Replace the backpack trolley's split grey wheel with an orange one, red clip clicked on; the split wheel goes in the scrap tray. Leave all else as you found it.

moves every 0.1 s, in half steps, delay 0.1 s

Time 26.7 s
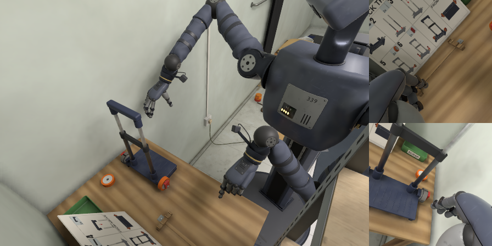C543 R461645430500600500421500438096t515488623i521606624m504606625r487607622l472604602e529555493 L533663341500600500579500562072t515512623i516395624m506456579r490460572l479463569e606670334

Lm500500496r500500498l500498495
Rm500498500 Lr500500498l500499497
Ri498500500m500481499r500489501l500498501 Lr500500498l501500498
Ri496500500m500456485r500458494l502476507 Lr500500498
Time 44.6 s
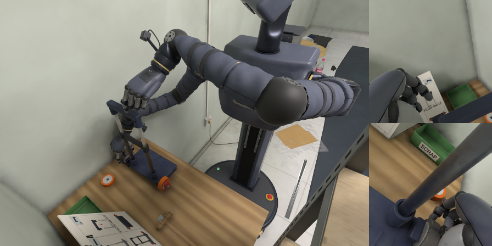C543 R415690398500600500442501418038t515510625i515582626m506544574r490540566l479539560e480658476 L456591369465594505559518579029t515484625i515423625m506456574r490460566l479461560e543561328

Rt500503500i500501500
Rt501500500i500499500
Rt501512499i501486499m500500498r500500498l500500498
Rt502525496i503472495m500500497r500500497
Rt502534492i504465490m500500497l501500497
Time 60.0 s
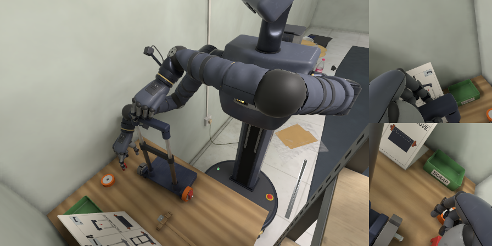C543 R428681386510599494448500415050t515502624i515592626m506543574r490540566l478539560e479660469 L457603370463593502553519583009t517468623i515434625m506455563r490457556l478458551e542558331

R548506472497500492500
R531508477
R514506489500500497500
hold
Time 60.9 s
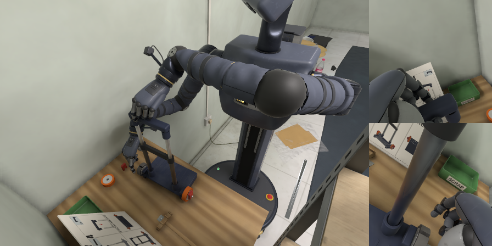C543 R438683381515599492448501414050t515502624i515592626m506543574r490540566l478539560e483663467 L457603370463593502553519583009t517468623i515434625m506455563r490457556l478458551e542558331

R497532497t500505500i500497500
R497530497500498500500
R499526499t500505500i500497500e513506496
R499516499t500505500i500497500
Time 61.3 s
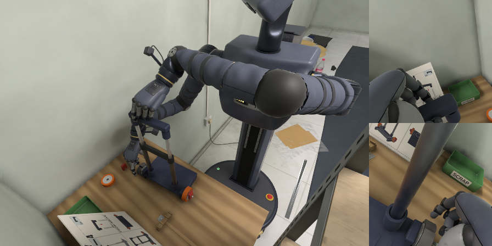C543 R438689381515599492449501414045t515506624i515589626m506543574r490540566l478539560e486664468 L457603370463593502553519583009t517468623i515434625m506455563r490457556l478458551e542558331

Rt500505500i500496500
Rt500504500
Rt500504500i500496500
Ri500496500
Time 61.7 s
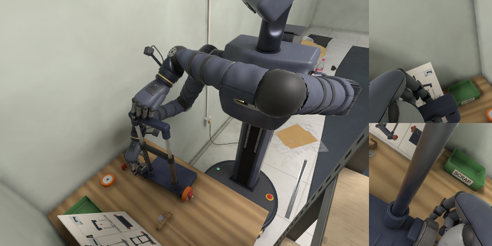C543 R438690381515599492449501414038t515511624i515585626m506543574r490540566l478539560e487664467 L457603370463593502553519583009t517468623i515434625m506455563r490457556l478458551e542558331

Rt500498500i500496500
Ri500496500
Rt500502500i500498500
R496504499t501510499i501492499m500500498r500500498l501500498
R489504506t501517498i502486498m500500497r500500497
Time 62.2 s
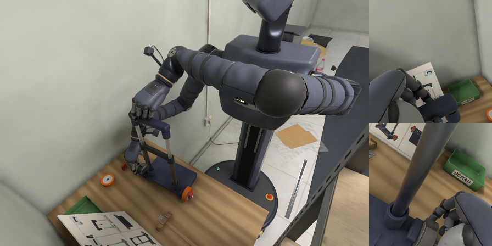C543 R438690381515599492449501414037t515510624i515581626m506543574r490540566l478539560e487664467 L457603370463593502553519583009t517468623i515434625m506455563r490457556l478458551e542558331

R479502510t501518498i502484498m500500497r500500497l501500497
R475502511t500519498i501482497m500500497r500500497
R473502513m500500497r500500497l501500498
R475502514m500500497r500500497l500500498
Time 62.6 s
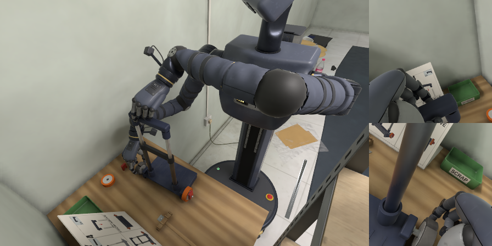C543 R435690383515598492449501414033t515513624i515580625m506543571r490540563l479539557e485664468 L457603370463593502553519583009t517468623i515434625m506455563r490457556l478458551e542558331

R476502513t501518497m500500497r500500497l500500498
R476504513
R477504511m500500497r500501497l500501498
R486502506
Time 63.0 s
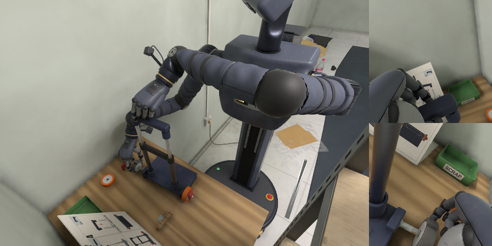C543 R430690386515599492449501414033t515513624i515580625m507543567r490540559l479540554e483662469 L457603370463593502553519583009t517468623i515435625m506455563r490457556l478458551e542558331

Ri502482497m500500497l500501498
hold
Rm500501498r499501499l500501499
R497498497
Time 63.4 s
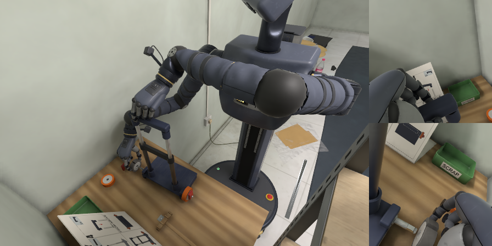C543 R428690387515599492449501414033t515513624i515580625m507543564r490541557l478541552e483662470 L457603370463593502553519583009t517468623i515435625m506455563r490457556l478458551e542558331

R494482494
R487466490499502501500m500501500r500502499
R462462470494502503500
R436466448490500504500
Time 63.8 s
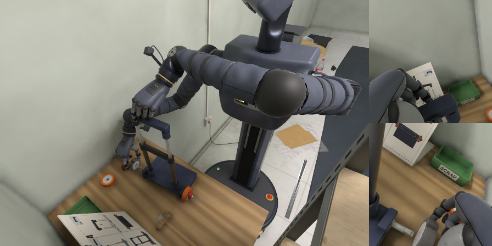C543 R427686386515599492448500414034t515513624i515580625m507545563r490542556l478542551e481661469 L457603370463593502553519583009t517468623i515435625m506455563r490457556l478458551e542558331

R425474431492500506500
R425480422492502506500
R429478415492504506500e453490417
R435476410492504506500e459488411
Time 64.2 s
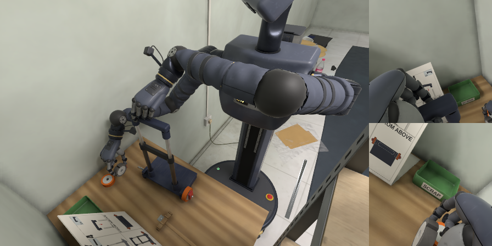C543 R413680373511598485448493415034t515513624i515580625m507545563r490543556l478542551e470659457 L457603370463593502553519583009t517468622i515434625m506455563r490457556l478458551e542558331

R442478405493506507500
R446482401493506507500
R449490398493508507500
R450498400490508507500
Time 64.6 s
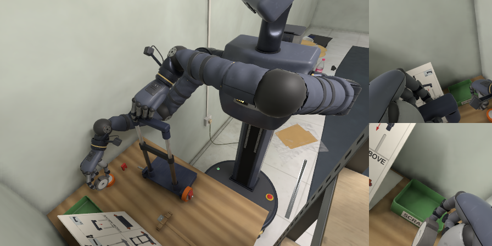C543 R401675353507598480445486417034t515513624i515580625m507545563r490543556l478542551e461655438 L457603370463593502553519583009t517468622i515434625m506455563r490457556l478458551e542558331

R452508407489508508500
R453516417489506508500
R463518435492506506500
R474516455493504504500
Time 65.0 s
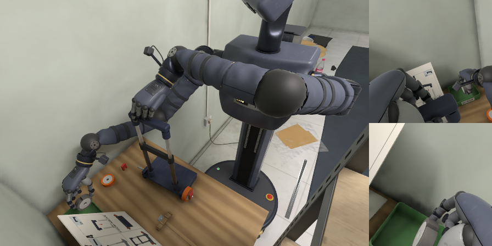C543 R391675334501596472442478421034t515513624i515580625m507545563r490543556l478542551e458650421 L457603370463593502553519583009t517468622i515434625m506455563r490457556l478458551e542558331

R487510476
R494506492
hold
hold
